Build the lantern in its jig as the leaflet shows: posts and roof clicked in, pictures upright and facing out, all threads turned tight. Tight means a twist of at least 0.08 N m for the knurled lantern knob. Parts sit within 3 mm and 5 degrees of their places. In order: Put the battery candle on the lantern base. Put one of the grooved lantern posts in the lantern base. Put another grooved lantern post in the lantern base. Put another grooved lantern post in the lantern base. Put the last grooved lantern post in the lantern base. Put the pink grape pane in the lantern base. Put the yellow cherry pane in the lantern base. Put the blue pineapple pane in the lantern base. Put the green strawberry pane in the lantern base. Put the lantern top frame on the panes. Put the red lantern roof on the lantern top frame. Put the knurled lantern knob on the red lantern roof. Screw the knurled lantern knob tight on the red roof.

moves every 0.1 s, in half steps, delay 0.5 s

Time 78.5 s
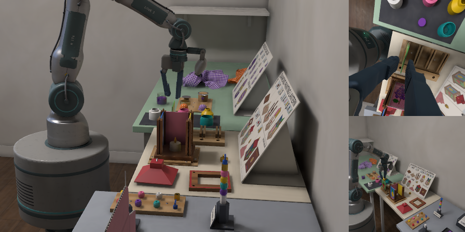C518 R502626693495600500599505491020e422518674

R492536499
R492528499500500500500
R494522501
R496512500
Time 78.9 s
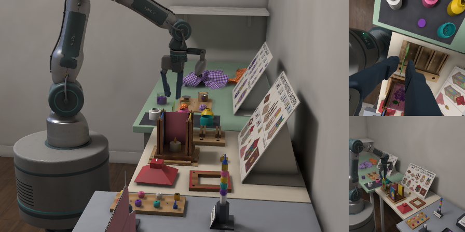C518 R502628693495600501599505491020e423518674

hold
hold
R496498498500500500480
hold
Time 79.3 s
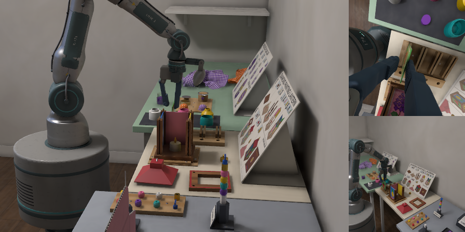C518 R500636693494600501599506491020e426519675

R498498500
hold
hold
hold
hold
